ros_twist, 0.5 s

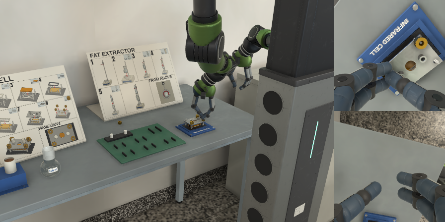R 389 -289 142, 0 0 -100, -95 -32 0, 20, tips 0 -19 146, 12 18 146, -12 18 146. L 365 -72 58, -1 0 -100, 76 65 -1, 0, tips 0 3 143, 12 -5 145, -12 -6 145. Base. Camera -678 854 681, 75 -53 -40, -57 -82 2

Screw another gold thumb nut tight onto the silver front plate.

right_twist: {linear: {x: 0.000, y: 0.000, z: 0.000}, angular: {x: 0.00, y: 0.00, z: 0.00}}
right_gripper: {position: 0.020}
right_thumb: {thumb_x: 0.000, thumb_y: 0.000, thumb_z: 0.000}
right_index: {index_x: 0.000, index_y: 0.000, index_z: 0.000}
right_middle: {middle_x: 0.000, middle_y: 0.000, middle_z: 0.000}
left_twist: {linear: {x: 0.000, y: -0.006, z: 0.000}, angular: {x: 0.00, y: 0.01, z: -1.90}}
left_gripper: {position: 0.000}
left_thumb: {thumb_x: 0.000, thumb_y: 0.000, thumb_z: 0.000}
left_index: {index_x: 0.000, index_y: 0.000, index_z: 0.000}
left_middle: {middle_x: 0.000, middle_y: 0.000, middle_z: 0.000}
cmd_vel: {linear: {x: 0.000, y: 0.000}, angular: {z: 0.000}}
